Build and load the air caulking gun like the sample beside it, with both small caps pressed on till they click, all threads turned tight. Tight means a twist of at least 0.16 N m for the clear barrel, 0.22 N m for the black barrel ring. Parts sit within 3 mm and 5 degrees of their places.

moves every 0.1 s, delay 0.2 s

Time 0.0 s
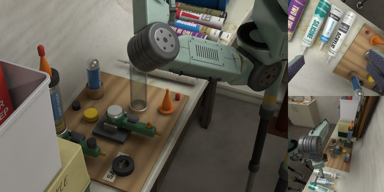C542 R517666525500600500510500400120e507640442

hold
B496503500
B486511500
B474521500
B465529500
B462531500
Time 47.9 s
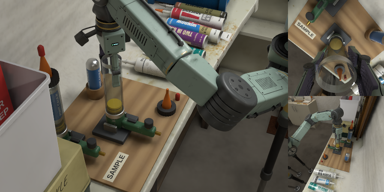C542 R481671457500600500486500599049e545645402

R500500500500545500500e492512501
R500500500500524500500
hold
hold
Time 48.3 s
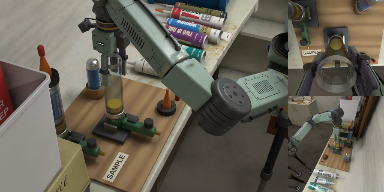C542 R481671457500600500554500584049e542649403

hold
R500500500500499500510
hold
R500500500500500500500
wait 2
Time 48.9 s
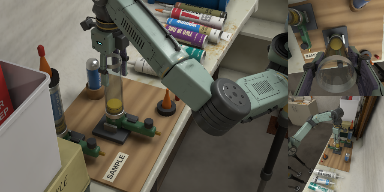C542 R481671457500600500555500583049e542649403

hold
hold
hold
R500500500500487500500
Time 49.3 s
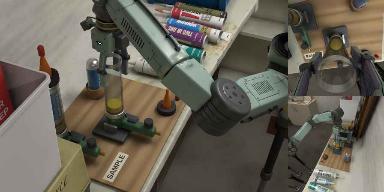C542 R481671457500600500555500583060e542649403

R500500500500465500500e505490500
R500500500500449500500
R500499500500444500500e511482500
R500500500500443500500
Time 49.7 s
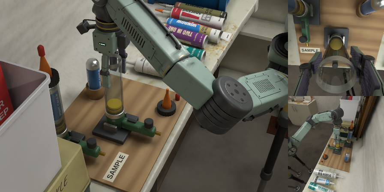C542 R481671457500600500526500597060e543648403

R500499500500441500500e512480502
R500500500501441500500
R500500499501442500500e511482503
R500500500500442500500e506491501
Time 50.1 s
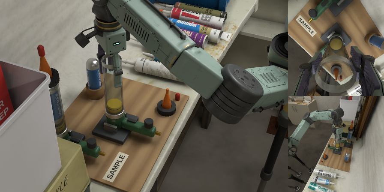C542 R481671457500600500439500579060e548639403

R500499500500442500500e501498500
R500500500500443500500e499502499
R500501499500442500500e501500500
R500500500500443500500e501499500
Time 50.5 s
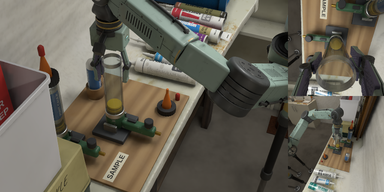C542 R481671457500600500400500508060e549637404

R500500501500443500500e501499500
R500500500500442500500e501499500
R500500500500443500500e499503499
R500499500500442500500
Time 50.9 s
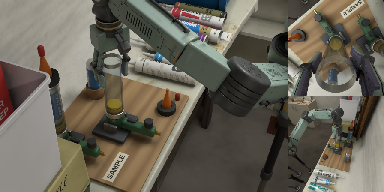C542 R481671457500600500427500432060e550636404

R500500500500441500500e500500500
R500500500500442500500e501500500
R500500500500443500500e498504499
R500500500500442500500
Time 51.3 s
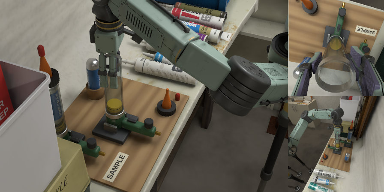C542 R481671457500600500501500400060e550636404

R500500500500441500500e500500500
R500500500500454500487
R500500500500477500500
hold
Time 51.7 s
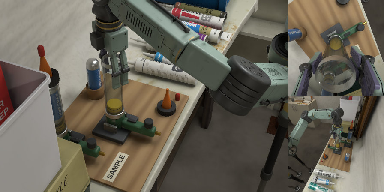C542 R481671457500600500570500429059e550636404

R500500500
R500500500500500500500
hold
R500500500500513500495
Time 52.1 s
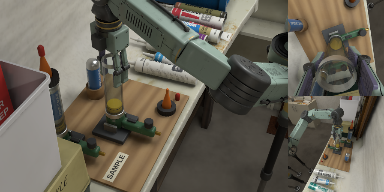C542 R481671457500600500574500433050e550635404

R500500500500537500500
R500501500500554500500e490520495
R500501500500560500500
R500501500500561500500e490519497
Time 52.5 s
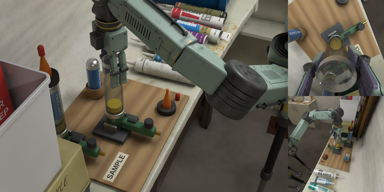C542 R481671457500600500539500408049e547640403

R500501499500560500500e495509499
R500501499500561500500e499504499
R500501499500562500500e501499500
R500501499500562500500e500500500
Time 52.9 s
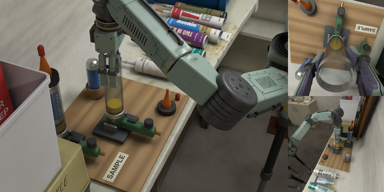C542 R481671457499600500456500410049e545645402

R500502499500560500500e501498500
R500502499499560500500e499501500
R500502499499560500500e500499500
R500502499499560500500e499501500
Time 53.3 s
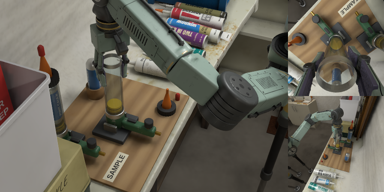C542 R481671457500600500403500477049e545645402

R500502499500561500500e499502500
R499502499500561500500e500501500
R499502499500561500500e500500500
R499502500499561500500e501500499
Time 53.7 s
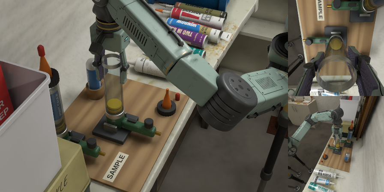C542 R481671457500600500414500550049e544645402

R499503500499561500500e501500499
R500503500499562500500e501500499
R499503500499560500500e498506499
R499503500500548500500
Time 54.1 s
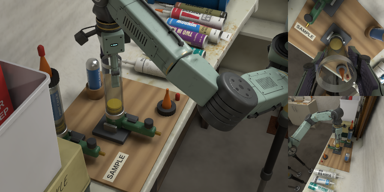C542 R481671457500600500493500600049e545645402

R499503500500526500500
R500502500
hold
hold
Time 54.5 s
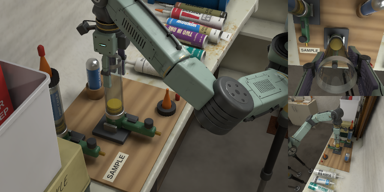C542 R481671457499600500536500593050e543648402

R500502500500501499518
hold
hold
hold
hold
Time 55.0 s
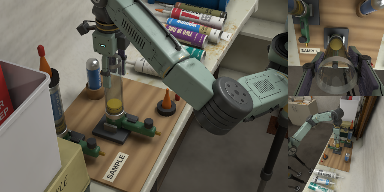C542 R481672457500600500537500593057e543648402

hold
hold
hold
R500490500
R500479500500499501500e501487506
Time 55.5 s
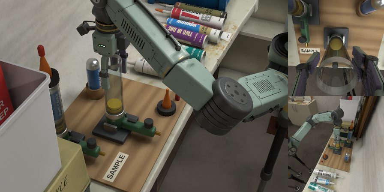C542 R481672457500600500537500593068e543648402

R496466503500499502500e501480511
R490462507500498505490e498477516
R473475519502496510500e490485520
R458496531503493514500e485496519
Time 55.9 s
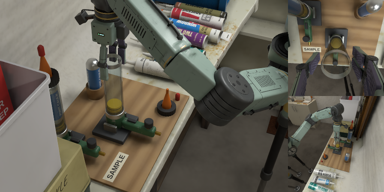C542 R479660458497600500535501594067e543641407

R457512544504492518500e484504515
R467518553505492520500e487507510
R485520554505493519500e492508504
R497521552506494517500
